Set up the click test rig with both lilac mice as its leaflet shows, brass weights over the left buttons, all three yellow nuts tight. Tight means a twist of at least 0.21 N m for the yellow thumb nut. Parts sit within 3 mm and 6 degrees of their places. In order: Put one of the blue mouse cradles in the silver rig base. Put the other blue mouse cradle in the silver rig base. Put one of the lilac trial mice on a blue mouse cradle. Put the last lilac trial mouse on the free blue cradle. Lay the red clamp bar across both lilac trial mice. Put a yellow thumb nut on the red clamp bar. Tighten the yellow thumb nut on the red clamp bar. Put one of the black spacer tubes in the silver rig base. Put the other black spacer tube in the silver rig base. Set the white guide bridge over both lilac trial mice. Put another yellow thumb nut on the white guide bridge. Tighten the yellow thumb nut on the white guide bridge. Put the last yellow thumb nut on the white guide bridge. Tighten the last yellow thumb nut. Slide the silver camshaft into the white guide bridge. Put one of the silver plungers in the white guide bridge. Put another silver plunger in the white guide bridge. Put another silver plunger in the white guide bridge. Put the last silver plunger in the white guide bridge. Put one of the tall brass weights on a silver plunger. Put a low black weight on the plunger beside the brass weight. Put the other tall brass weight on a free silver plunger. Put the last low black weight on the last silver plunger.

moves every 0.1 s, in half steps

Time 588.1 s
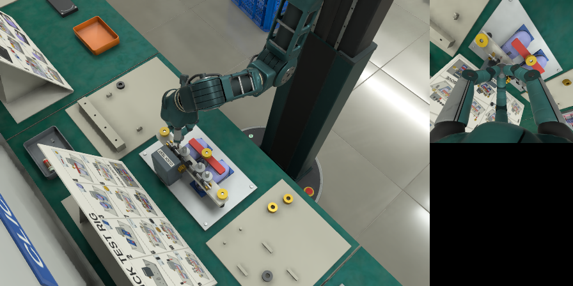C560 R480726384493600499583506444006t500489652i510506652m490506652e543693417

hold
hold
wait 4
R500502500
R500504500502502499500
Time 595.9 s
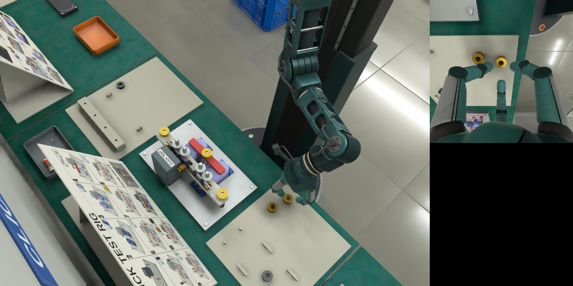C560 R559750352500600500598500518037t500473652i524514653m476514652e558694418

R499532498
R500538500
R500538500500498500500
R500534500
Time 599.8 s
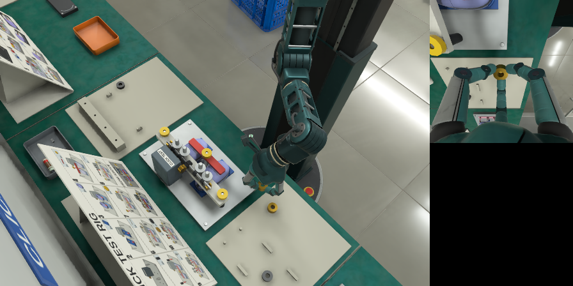C560 R535742355500600500598500519021t500480652i515509652m484509652e555695423

R408454512i486490492m514490492
R407454513i486490492m514490492
R407454511i486490492m514490492
R408454512i486490492m514490492
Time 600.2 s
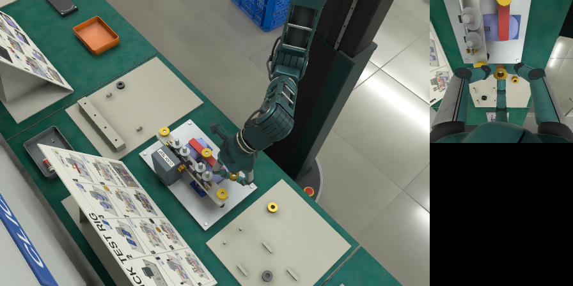C560 R515732357500600500598500519021t500480652i515509652m484509652e553694421

R412458511i486490492m514490492
R424472509500500503500i486490492m514490492
R443490506i486490492m514490492
R469504503i486490492m514490492
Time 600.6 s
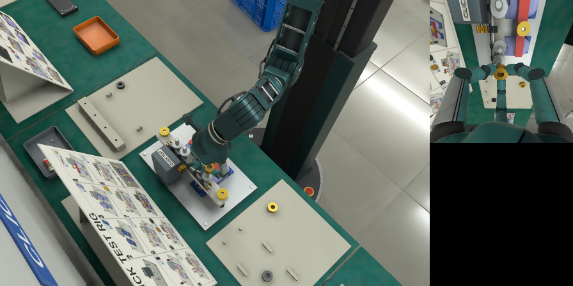C560 R500727359499600500598501519021t500480652i515509652m484509652e549694416

R490512501i486490492m514490492
Ri486490492m514490492
Ri486490492m514490492
R501500502i486490492m513490492
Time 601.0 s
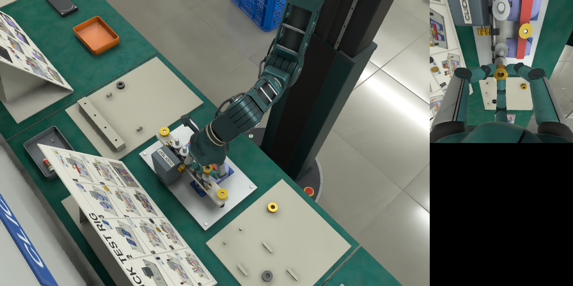C560 R500729359499600500598501519021t500480652i515509652m484509652e548694417

Ri486490492m513490492
R500500500t500513494i486490492m513489492
Ri486489492m513489492
Ri486489492m513489492
Ri486489492m513489492
Ri486489492m513489492
Ri486489492m513489492
Ri486489492m513489493
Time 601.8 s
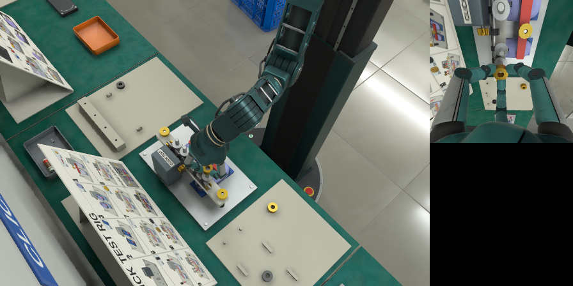C560 R500729359498600500598502519021t500480652i516509652m484509652e549694417

R499506498501500502500i486489492m513489493
R499512498i487489492m513489492
R499512498i487489492m513489492
R500510500i487489492m513489492
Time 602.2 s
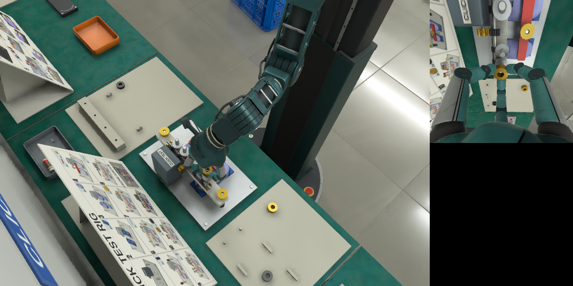C560 R499731359498600501598502519021t500480652i516509652m484509652e549694417

R500508500i487489492m513489492
R500508500i487489492m513489492
R500506500i487489492m513489492
R500506500i487489492m513489492
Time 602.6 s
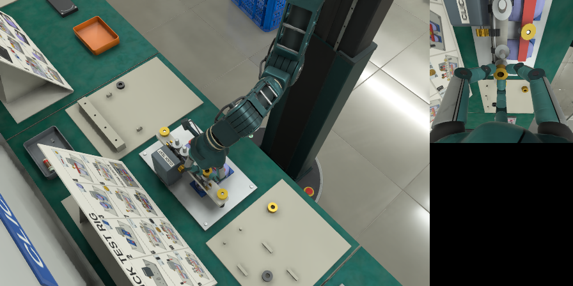C560 R499733359498600501598502519021t500480652i516509652m484509652e549694417

Ri487489492m513489492
Ri487489492m513489492
Ri487488492m513489492
Ri487488492m513489492
R500500500i487488492m513489492
R500508500i487488492m513489492
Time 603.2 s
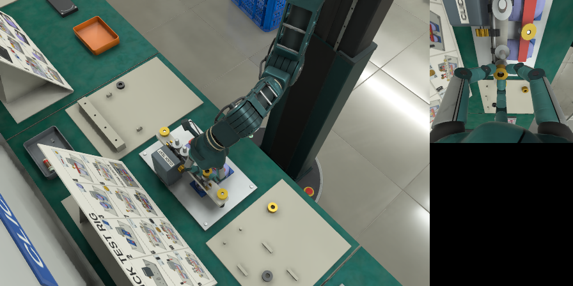C560 R499733359498600501598502519021t500480652i516509652m484509652e549694417

R501514502i487488492m512489492
R501516502i487488492m512489492
R502514499i487488492m512489492
R502510499i487488492m512489493
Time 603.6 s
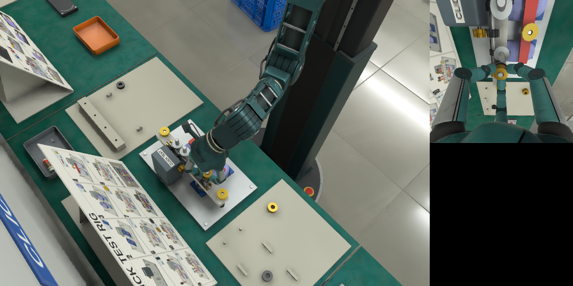C560 R500736359498600501598502519021t500480652i516509652m484509652e549694418

R500506500i487488492m512489493
Ri487488492m512489493
Ri487488492m512488492
Ri487488492m512488492
Ri487488493m512488493
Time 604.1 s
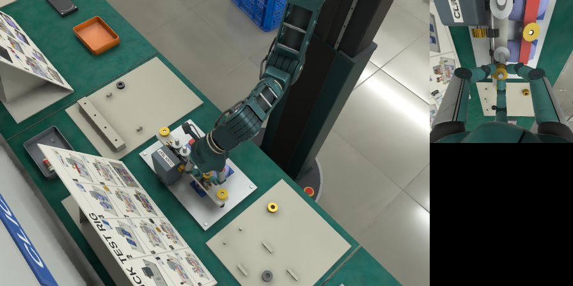C560 R500737359498600501598502519021t500480652i516509652m484509652e550694418

Rt500514493i488488492m512489493
Ri487488492m512489493
Rt500510495i490491494m509491495
Rt500503499i497497499m503497499
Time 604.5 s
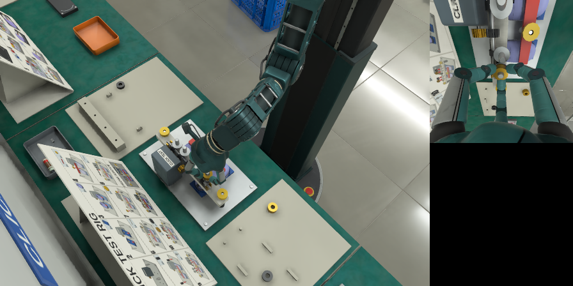C560 R500737359498600501598502519021t500480652i516509652m483510652e550694418

Rt500499500i501500500m499500500
Rt500499500
Rt500498500i501501500m499501500
Rt500498500i502501500m498501500
Rt500495500i506503500m495503500
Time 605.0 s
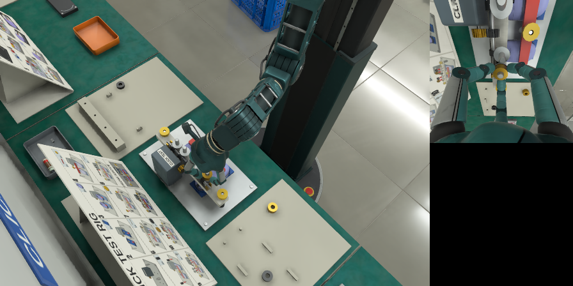C560 R500737359498600501598502519027t500477652i518511653m481511652e550694418

hold
hold
Ri502501500
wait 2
R500498500
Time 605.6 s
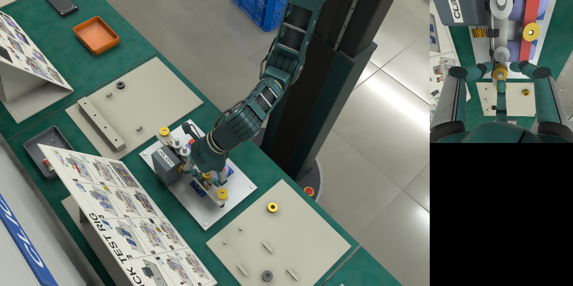C560 R500737359498600501598502519037t500473652i523513653m477513652e550694418

R500482500
R497464503
R484452519500502500500
R468450537500504500500
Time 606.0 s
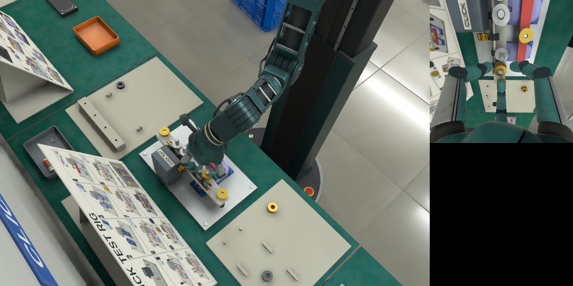C560 R497729362498600500598502518037t500473652i523513653m477513652e549694418

R452464558500508500500
R441484576500510500500
R436500583502510499500
R435506584502512499500
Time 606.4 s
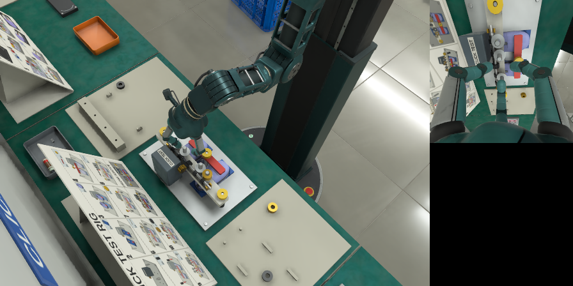C560 R485726378499600501599501510037t500473652i523513653m477513652e548694421

R435510584500514500500
R435514581501514502500
R435514581501514502500
R435514581501516502500
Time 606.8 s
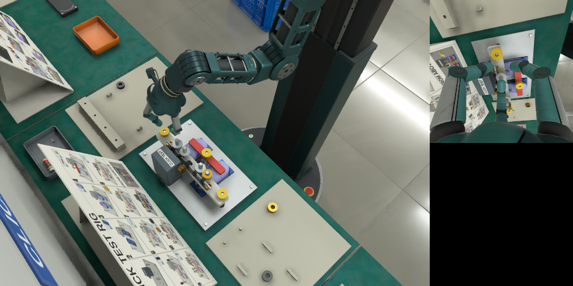C560 R470729396499600500600501499037t500473652i523513653m477513652e545694423

R436514583500516500500
R433514582500516500500
R435514581501516502500
R435512581501514502500
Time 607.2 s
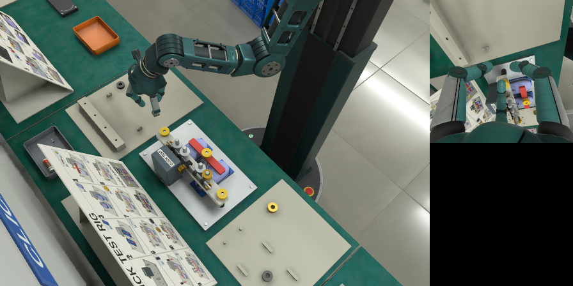C560 R456732415500600500599500487037t500473652i523513653m477513652e537693425

R436512583501514502500
R436514583501516502500
R435514581501514502500
R435514581500514500500
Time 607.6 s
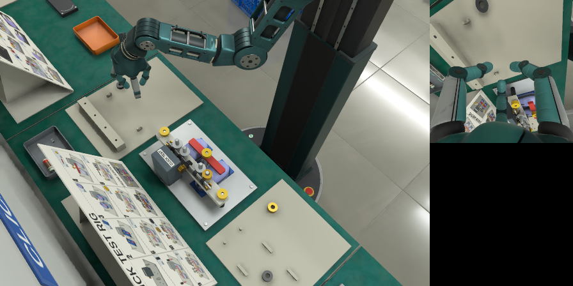C560 R442735433500600500597500477037t500473652i523513653m477513652e526690428

R435516581500512500500
R436518580501512502500
R438526576501510502500
R443536569501508502500
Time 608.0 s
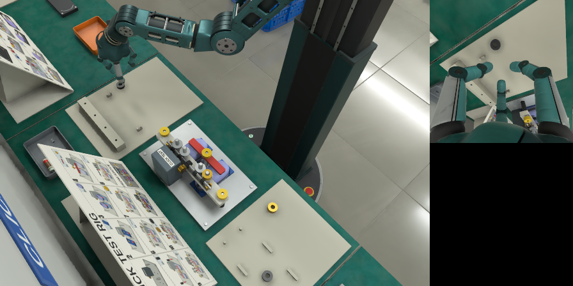C560 R428741450501600500595499469037t500473652i523513653m477513652e512683434

R463546547501506502500
R482548523
R494538505
R499522498
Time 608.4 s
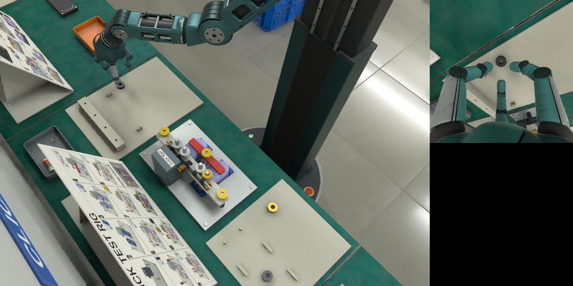C560 R424749455500600500594500467037t500473652i523513653m477513652e505678438

R500510497
hold
hold
hold
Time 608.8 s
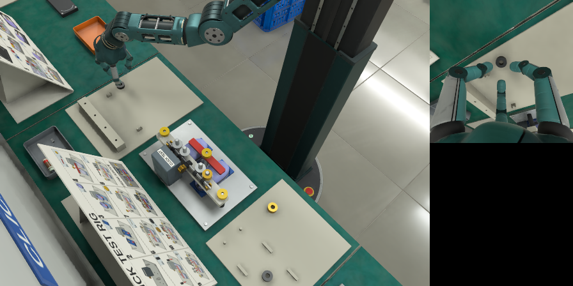C560 R424750455500600500594500467037t500473652i523513653m477513652e504678438

hold
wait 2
R500516500
R500530500
R500538500
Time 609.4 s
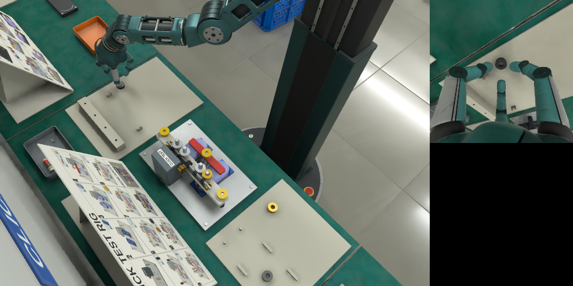C560 R424753455500600500594500467037t500473652i523513653m477513652e503677438

R499540498
R500534500
R500522500
R500512500
